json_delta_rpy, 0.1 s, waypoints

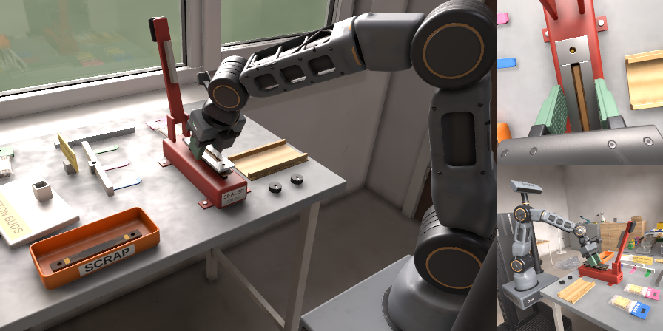R 504 198 84, 48 1 -88, 3 -100 0, 37. Camera -149 563 504, 69 -50 -53, -56 -83 5

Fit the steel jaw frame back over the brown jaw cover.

{"arm": {"position": {"x": -0.4, "y": 0.3, "z": -2.1}, "rotation": {"roll": 0.0, "pitch": -0.3, "yaw": 0.4}, "grip": 0.00}}
